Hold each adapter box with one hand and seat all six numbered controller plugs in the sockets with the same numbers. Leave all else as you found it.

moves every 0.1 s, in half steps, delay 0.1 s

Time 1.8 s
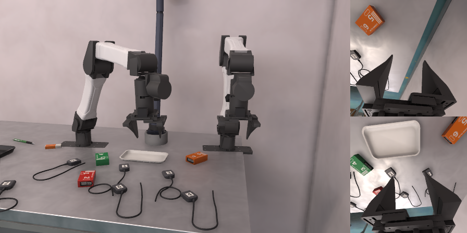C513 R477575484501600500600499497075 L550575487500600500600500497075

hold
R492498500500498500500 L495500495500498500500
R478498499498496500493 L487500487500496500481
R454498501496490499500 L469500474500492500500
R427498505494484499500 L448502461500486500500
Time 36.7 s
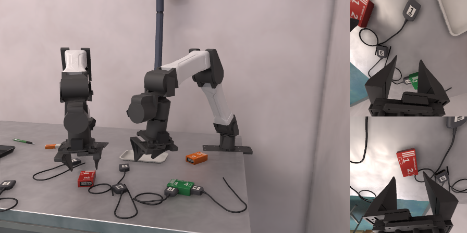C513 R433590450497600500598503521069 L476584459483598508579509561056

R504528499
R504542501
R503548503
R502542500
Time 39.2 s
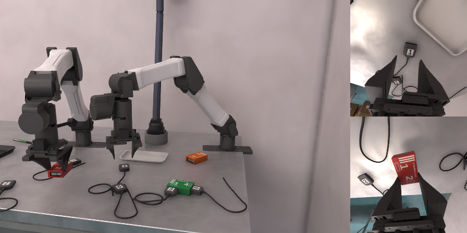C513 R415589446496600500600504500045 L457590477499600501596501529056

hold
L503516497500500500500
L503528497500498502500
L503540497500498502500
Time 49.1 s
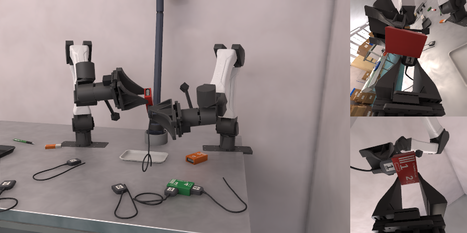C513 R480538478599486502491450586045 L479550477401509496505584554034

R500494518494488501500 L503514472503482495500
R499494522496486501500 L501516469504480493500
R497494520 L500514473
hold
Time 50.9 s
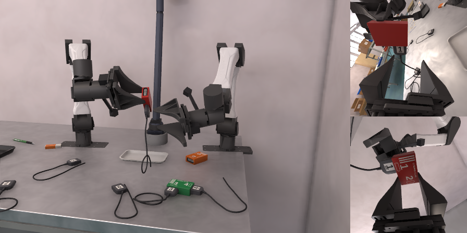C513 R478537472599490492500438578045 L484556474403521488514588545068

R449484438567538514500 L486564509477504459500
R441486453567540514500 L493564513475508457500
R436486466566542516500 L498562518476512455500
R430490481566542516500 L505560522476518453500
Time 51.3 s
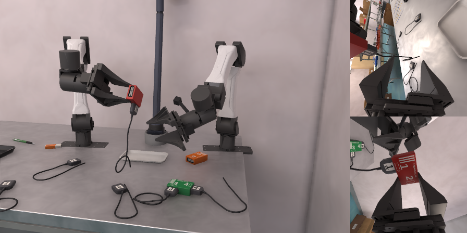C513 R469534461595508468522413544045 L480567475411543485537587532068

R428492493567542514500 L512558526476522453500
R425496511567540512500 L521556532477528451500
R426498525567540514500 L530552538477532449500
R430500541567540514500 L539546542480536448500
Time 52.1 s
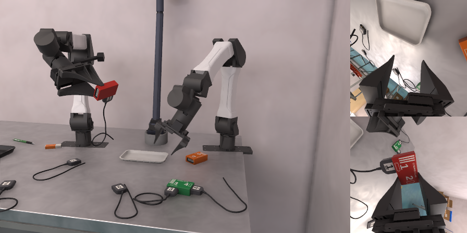C513 R444536467565563456539424448045 L490586488449586494585550484068

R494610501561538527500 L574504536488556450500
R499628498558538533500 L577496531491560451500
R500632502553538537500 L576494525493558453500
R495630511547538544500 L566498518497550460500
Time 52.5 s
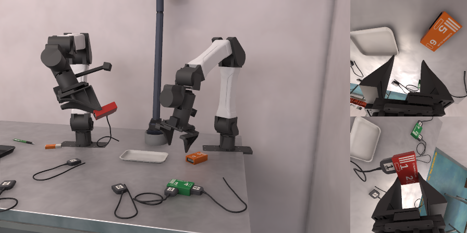C513 R442555468543586473532458415045 L503587494478597500585519450068

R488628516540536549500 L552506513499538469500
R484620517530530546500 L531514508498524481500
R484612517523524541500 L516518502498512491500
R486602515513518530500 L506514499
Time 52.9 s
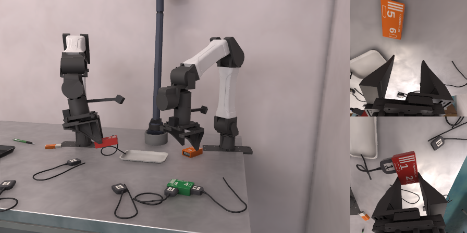C513 R440579471511599492519490402045 L513588497498600501571502430068

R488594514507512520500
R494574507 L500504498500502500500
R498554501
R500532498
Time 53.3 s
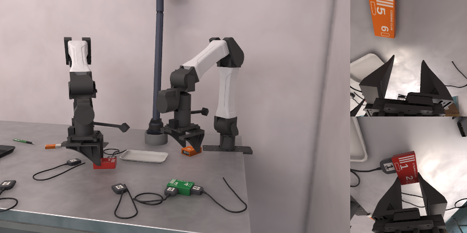C513 R438596473495600498512499401045 L514589497499600501570501429068

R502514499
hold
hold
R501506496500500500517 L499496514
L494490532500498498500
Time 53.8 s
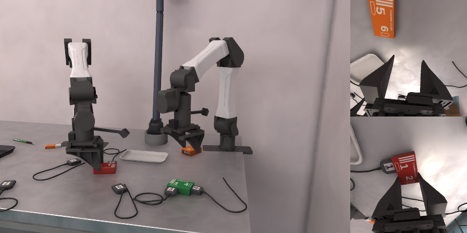C513 R438599473495600499512499401045 L514590497499600501570501429068

R501498496 L488482559500494498500
R501486496 L485482579500492500500
R499468498 L484492583498492500500
R496454499500498500500 L486504573498494500500
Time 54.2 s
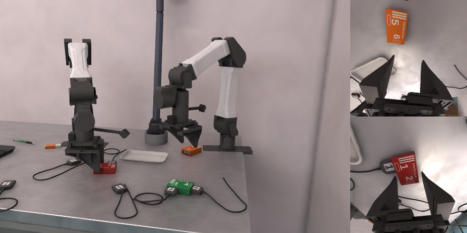C513 R438599473495600499512500401062 L512587504499600501571501430068

R485444504500488500500 L493514548500494500500
R468446515502476500495 L498518524
R445458530504462499500 L500514508
R427470540504448499500
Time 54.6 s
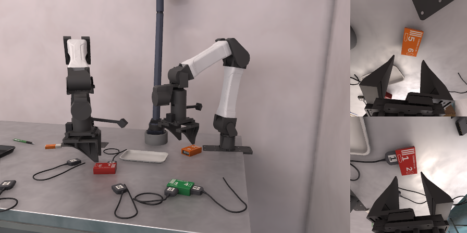C513 R435590474495600499518500402057 L510589517499600501574501432068

R416480548505438497500 L498502500
R412486549505434497500
R418498548505438497500
R428508542502444499500
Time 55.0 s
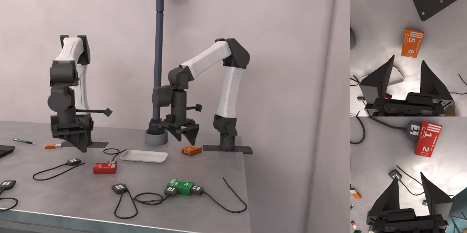C513 R420586481496600500552502415057 L510590517499600501574501432068

R444518534502458499500
R464524520502472499500
R481522512500484498500
R495516505
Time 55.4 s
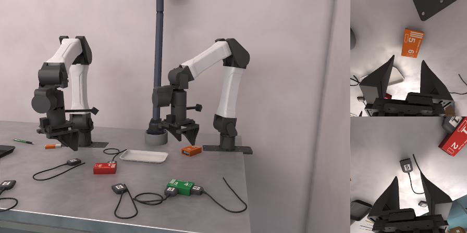C513 R409588488496600501574503433057 L510590517499600501574501432068

R500510502
hold
hold
R502500500
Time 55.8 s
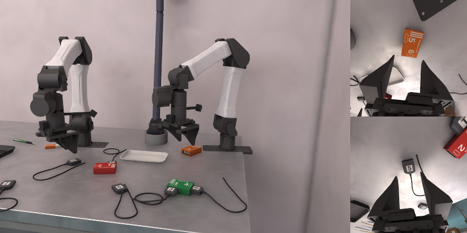C513 R408590489497600501576503435057 L510590517499600501574501432068

R502502500 L500504500
R502514499500500500500 L504514501
R504530499500498502500 L508526502502498500500
R504544501 L507538504504500501500
R504550501500500502500 L505546503
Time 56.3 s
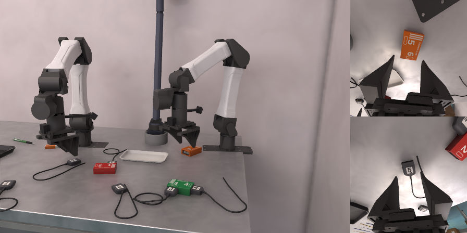C513 R408594489496600501577504436057 L511593517499600502574502433068

R500544500 L501540502502500500500
R498530500 L500528502
R498516500
L500506502
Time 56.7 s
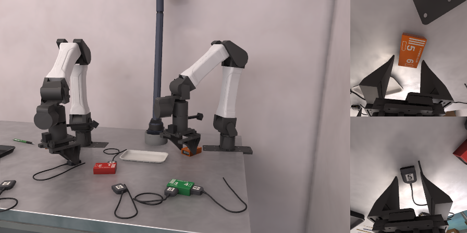C513 R409601489496600501577504436057 L511599517499600502574502433068

hold
R498502500500500502460 L500502500500500500460
R498502500500500502460 L500502500500500500460
R498502500500502500460 L500500500502500500460
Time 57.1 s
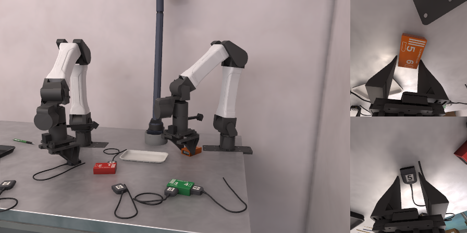C513 R409601489496600501577504436048 L511599517499600502574502433055

R500502500500502500490 L500500502502500500490
R500502500500500500490 L498500501500500500490
R500502500500500500490 L498500500500500500490
L500500500
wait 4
R498492500 L500492500
R500480498 L500482500
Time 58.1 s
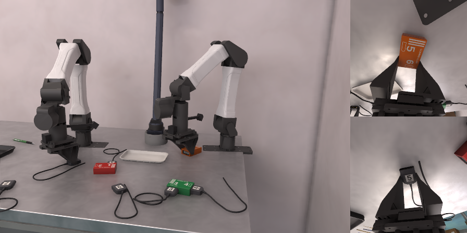C513 R408601489496600501577504436034 L511599517499600503574502433044

R503462495498498500500 L497466497501500504500
R508450492497494497500 L491456494500500508500
R515450487492484492500 L473454483499498520500
R523456483484472488500 L454458470498498534500
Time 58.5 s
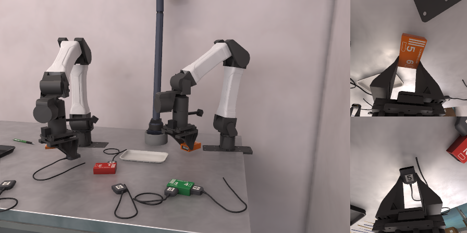C513 R409594488497600499578502438034 L510593516495600502574505433044

R531470473477458486500 L435468453496500550500
R540482462469448484500 L422476440491502564500
R546488456463442483500 L415468426483504570500
R550488456461440484500 L421456417477506571500
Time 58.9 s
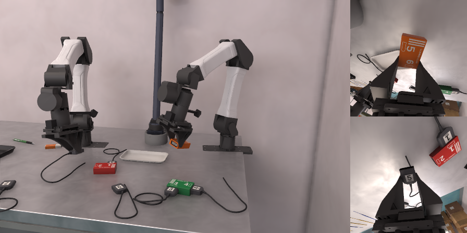C513 R415589482508598484591486462034 L498588507463593499569527433044

R552486457460438486500 L433442412469508567500
R552484457458438488500 L447434411464510565500
R551478459455438489500 L462424412456512561500
R552474463455438491500 L474416413449514558500
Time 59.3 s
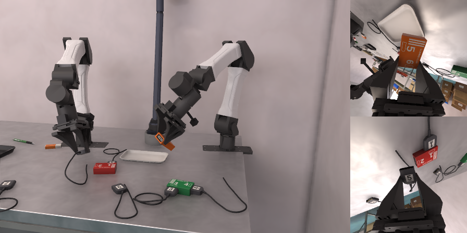C513 R423587475524592468597475499034 L487579493431571487554539426044

R554470464452440495500 L486406421442516552500
R554466466450440494500 L499400428439516547500
R557458469448440496500 L511398439434516542500
R558452471446440495500 L520400451429514536500
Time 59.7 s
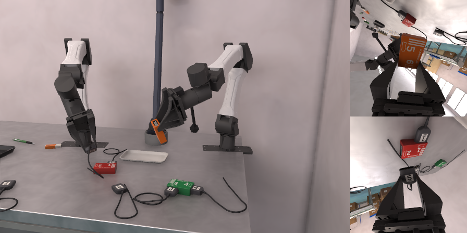C513 R434581468545576454585479548034 L484560476409533474534523409044

R558448475443442497500 L527406465431512529500
R559448479441442498500 L530416477439510522500
R562450482441444498500 L526438488454508513500
R566456483440446500500 L517460496468506507500
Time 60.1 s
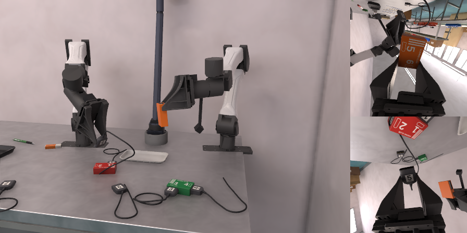C513 R444572463564558450560501580034 L489544470404505473527490404044

R567468485440446500500
R571480488440446500500
R573488497440446500500 L500496502496502501500
R571490503438448499500
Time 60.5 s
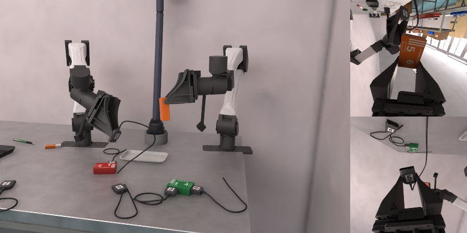C513 R457567461581540457531534589034 L491541469403502474525482405044

R569486511438450499500
R568484518437450497500 L500494500
R565484528435452495500
R561484535434454492500
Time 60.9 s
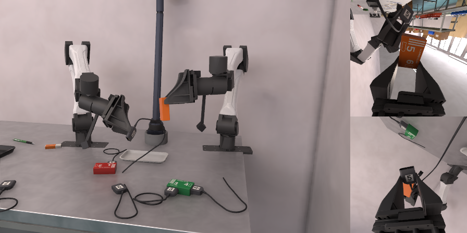C513 R470565463593525472504567574034 L491541470403501474525482405044

R558480543432456492500
R554478550433456490500
R547478559431458487500
R540478565432460485500
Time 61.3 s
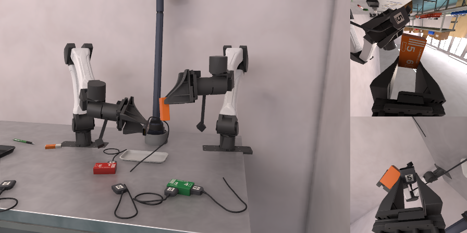C513 R480562471599512492492592539034 L491541470403501474525482405044

R533476570432462484500
R531476567434462482500
R528476554443468482500
R526476535454476485500
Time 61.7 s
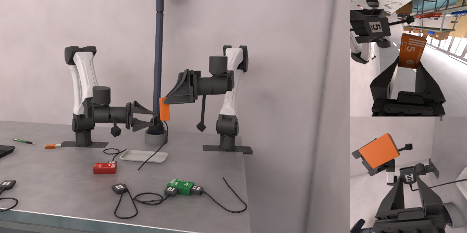C513 R487558483599502513498600496034 L491541470403501474525482405044

R524482512470484489500
R522488495483490494500
R517492490
R508494492
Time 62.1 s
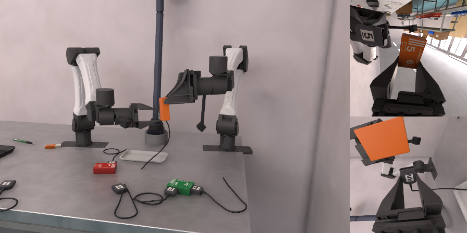C513 R491555485598500522505598480034 L491541470403501474525482405044

hold
R502500500
hold
hold
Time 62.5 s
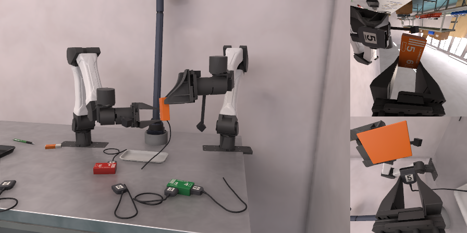C513 R491554484598499522505598479034 L491541470403501474525482405044

hold
R500498490498500500500
R501496480
R500492473
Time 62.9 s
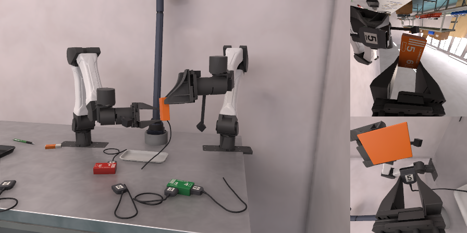C513 R491554483598499522505598479034 L491541470403501474525482405044

R499490469498498501500
R501492478
hold
R501500496
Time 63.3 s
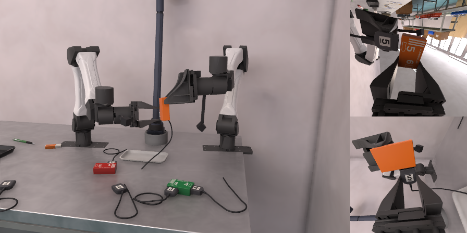C513 R492552478597500522505597478034 L491541470403501474525482405044

hold
hold
R500500498499498498500
R501498496
R501496496499498498500
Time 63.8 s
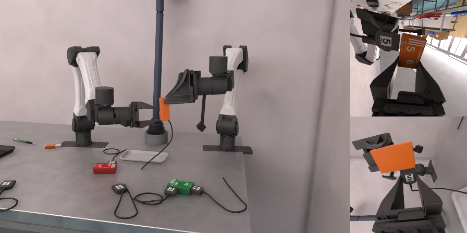C513 R492553478597500523506597478034 L491541470403501474525482405044

R499494494 L500496502
R499494485499504498500 L497502512502506500500
R499492477499508498500 L495506521508510500500
R498492473499512498500 L494510525510512500500
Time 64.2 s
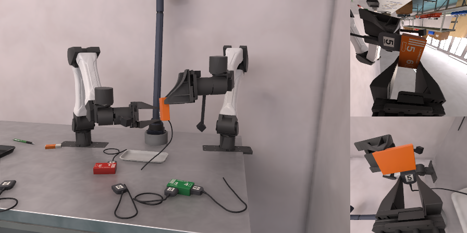C513 R492552476597499523506597478034 L491541470403501475524482405044

R499494471499514498500 L495512530512514501500
R498494473499514498500 L495512528513514499500
hold
hold
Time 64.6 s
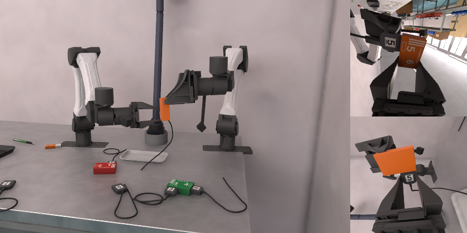C513 R492552476597499523506597477034 L490542470403501476524482405044

hold
R495490460497522497500 L491518545523522499500
R493486443497530495500 L488524565531530499500
R490482423496540493500 L489532586542540498500
R484478404496550493500 L489538606552550496500
R480472388494558492500 L489542623563558497500
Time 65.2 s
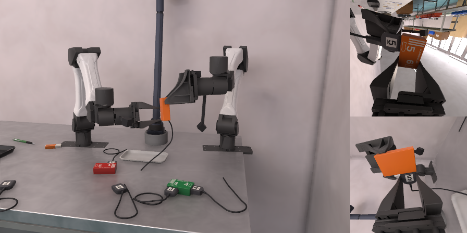C513 R492552475598499522507597477034 L490542471403502477523483404044

R476468377494564490500 L487546637568564498500
R476468379494564490500 L487544639568564498500
hold
R474468387
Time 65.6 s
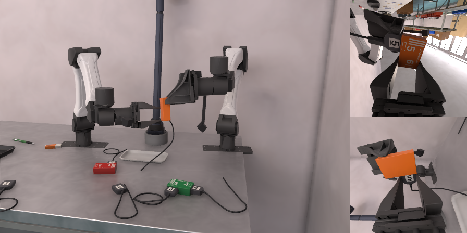C513 R492552473598499521506597477034 L490542472402502478521483404044

hold
hold
hold
R483480418496546493500 L488534600552546496500
R492490449499528496500 L490522559533528498500
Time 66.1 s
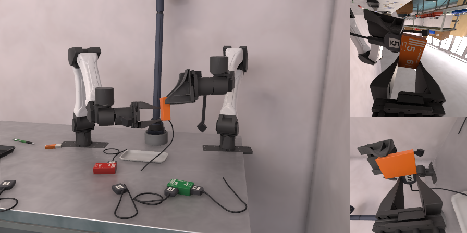C513 R492552473598499521506597477034 L490542472403501478522482404044

R498496483500510498500 L496502516512508501500
R503502515502494500500 L503486478493490502500
R504504528501486502500 L508478467485484503500
R502506533503482503500 L509472461481480504500
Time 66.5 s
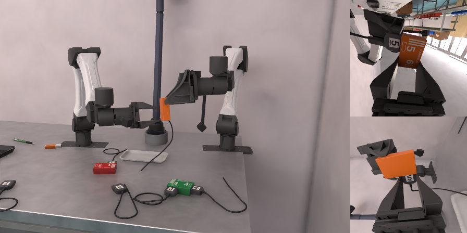C513 R493552475597498524507597478034 L491542470403501474525481405044

L508472467
L509472469481484504500
L509472469
hold
R500506525503486503512 L507474473483486502500
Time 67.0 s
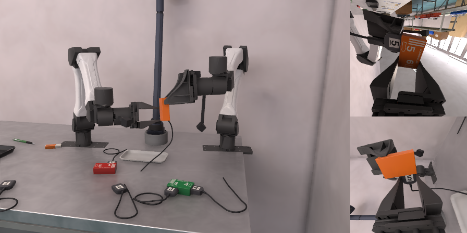C513 R493552475597498525507597478034 L491541469404501473526481405044

R499504512501494502500 L500482490491494502500
R498498491500506500500 L493496513501508502500
R496496485498508500500 L492500517504510501500
R492498492 L496500509
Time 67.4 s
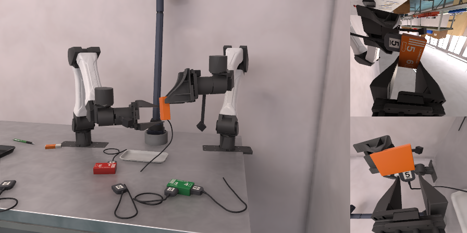C513 R493552475597499525507597478046 L491541469404501473526480406044

R482498498
R468500494502500500500
R462502478508504502500 L499498498500498500500
R461508456519510505510 L498504491504496499500
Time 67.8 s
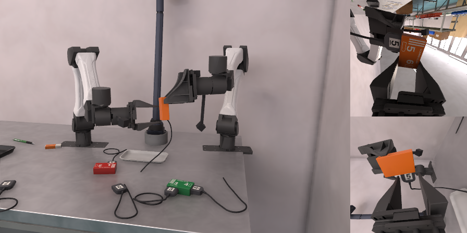C513 R490552474597499523506597478046 L490541470403501475524482405044

R471516425535520510500 L496516483514492495500
R480526396548530514500 L492532473525488490500
R486538379560538517500 L490554465539482483500
R487544375566540518500 L491574459549476475500
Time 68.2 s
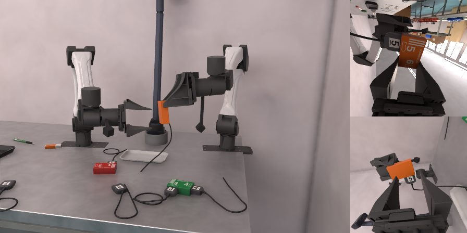C513 R484554461599501512499600496056 L489544468404507471528489405044

R484544379566542516500 L496588464554474466500
R478544386566542516500 L500596473555474460500
R470548394566544516500 L508598485554474454500
R461550406565546514500 L516596500552476449500
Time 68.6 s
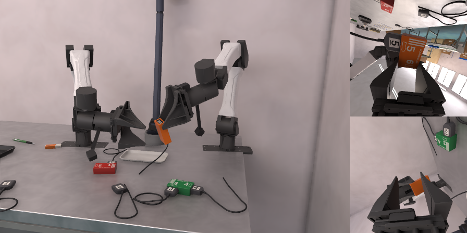C513 R481562439599512488493592538056 L488560461414537464542512410044

R453552414563548513500 L525590514549480444500
R447552423563548513500 L535582527545482441500
R442550434561548513500 L545570536542486438500
R441548447561548513500 L554558542539490433500
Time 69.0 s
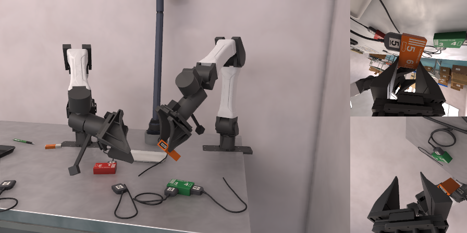C513 R474570424592527470501573569056 L492576462435570470558521421044

R455546466561548513500 L559544545537494433500
R471546485562546515500 L561534546533496434500
R487544503563546519500 L554534542526500443500
R501540521563544521500 L543540533519502455500
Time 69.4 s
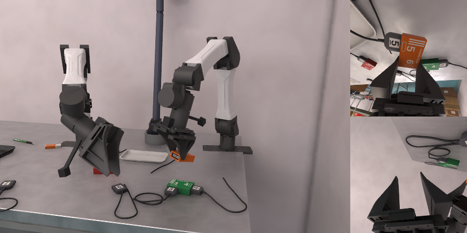C513 R465579415575551459523538589056 L503587471478597491570509429044

R506534536558546524500 L526550521513502472500
R503528548555546528500 L512556509506500485500
R499522555550546531500 L505550505
R496514561545546534500 L501536502
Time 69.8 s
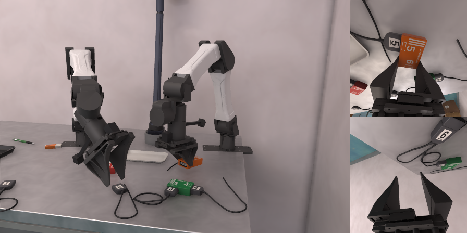C513 R465586420554576464546509588056 L509596475499600500570501428044

R490506566540544539500 L501520502
R485500568536542540500
R485502562528536538500
R486510550523530534500
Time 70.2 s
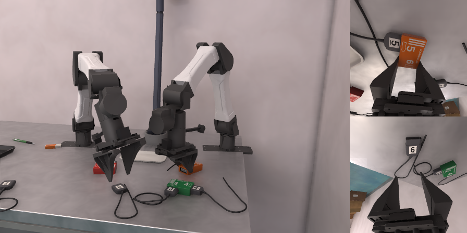C513 R464587432526593476568500573056 L509600476499600500570500429044

R488518534517520525500
R491522520513512515500
R496518509506504508500
hold
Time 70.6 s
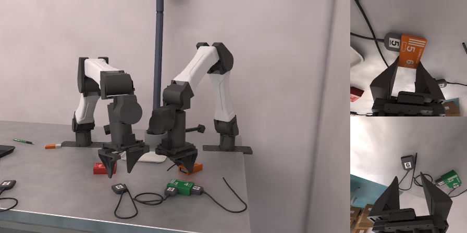C513 R462589439508598484577504563056 L509600476499600500570500429044

hold
hold
L500500500500500500500
hold
hold
hold
L500500500
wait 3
R500512502501500502490 L500500500500500500516
R501522504504500501500
R502532507506498501500 L500498500
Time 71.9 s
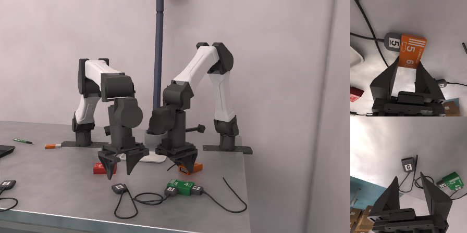C513 R462591440505599486578505563047 L509600476499600500570501429053

R502536507508498502500 L502492500
R501528506506498501500 L502474500
R501518504 L499458498498500501500
L495452497491498512500
